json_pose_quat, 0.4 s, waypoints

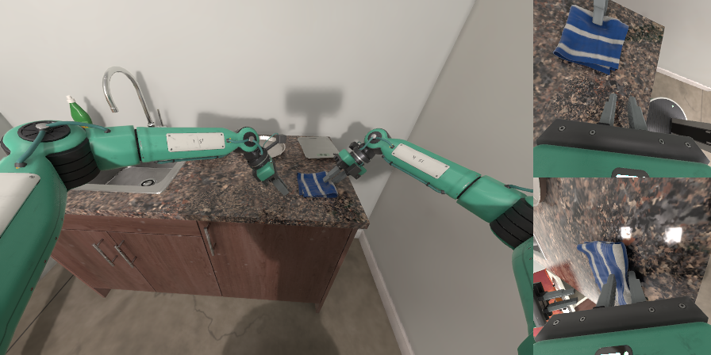R 688 -282 934, 2 63 -78, -3 -78 -63, 22. L 616 -97 969, -11 -58 -81, -99 0 13, 20. Camera 143 -7 1381, 79 -6 -61, -7 -100 0
{"right": {"position": [0.688, -0.282, 0.934], "rotation": [0.334, -0.942, 0.017, -0.007], "gripper": 0.022}, "left": {"position": [0.616, -0.097, 0.969], "rotation": [0.261, 0.685, -0.659, 0.170], "gripper": 0.020}}

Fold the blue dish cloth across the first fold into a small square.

{"right": {"position": [0.687, -0.309, 0.960], "rotation": [0.321, -0.947, 0.018, -0.006], "gripper": 0.011}, "left": {"position": [0.639, -0.151, 0.964], "rotation": [0.213, 0.748, -0.591, 0.214], "gripper": 0.029}}
